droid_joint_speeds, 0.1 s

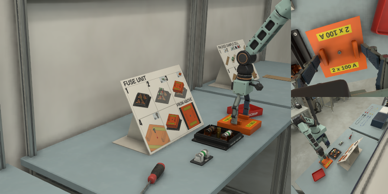R joints 51 46 24 106 -31 34 -7, 439 -258 45, 1 0 -100, 0 -100 0, 118. Torso joints 443. Base. Camera -148 1289 610, 56 -78 -29, -81 -59 2

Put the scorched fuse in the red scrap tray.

[0.01, -0.07, 0.03, 0.01, 0.05, 0.06, 0.01, 0.14, 0.001, 0.000, 0.000, 0.00]
